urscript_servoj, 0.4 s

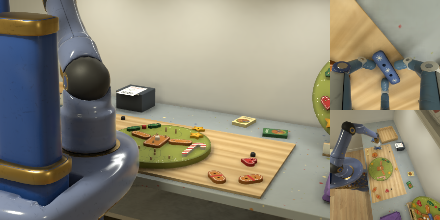R joints -49 56 -15 85 19 41 8, 473 338 9, 1 0 -100, 95 32 1, 44, tips 0 -30 132, 26 15 132, -26 15 132. Torso joints 540. Base. Camera -1008 -715 650, 86 41 -30, 43 -90 2
servoj([-0.8613, 0.9764, -0.2634, 1.4839, 0.3303, 0.7200, 0.1325])
rq_move(176)
set_thumb([0.000, -0.030, 0.132])
set_index([0.026, 0.015, 0.132])
set_middle([-0.026, 0.015, 0.132])
set_torso([0.540])
set_base([0.000, 0.000, 0.0000])

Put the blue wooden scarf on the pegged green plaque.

servoj([-0.8614, 0.9775, -0.2634, 1.4826, 0.3303, 0.7200, 0.1329])
rq_move(200)
set_thumb([0.000, -0.028, 0.131])
set_index([0.021, 0.012, 0.130])
set_middle([-0.021, 0.012, 0.130])
